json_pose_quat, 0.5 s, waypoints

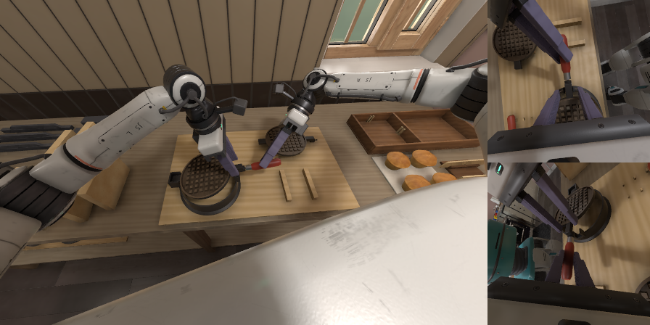R 397 -179 131, -34 68 -65, 64 -34 -69, 24. L 418 -87 133, -8 -28 -96, -97 24 1, 45. Base. Head -19 54. Camera 139 -24 536, 56 -19 -81, -32 -95 0
{"right": {"position": [0.397, -0.179, 0.131], "rotation": [0.416, -0.819, -0.395, 0.008], "gripper": 0.024}, "left": {"position": [0.418, -0.087, 0.133], "rotation": [0.116, 0.609, -0.780, 0.087], "gripper": 0.045}, "base": [0.000, 0.000, 0.000], "head": [-0.330, 0.943]}

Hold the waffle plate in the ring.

{"right": {"position": [0.400, -0.177, 0.133], "rotation": [0.496, -0.811, -0.296, 0.092], "gripper": 0.000}, "left": {"position": [0.416, -0.092, 0.114], "rotation": [0.116, 0.609, -0.780, 0.088]}}
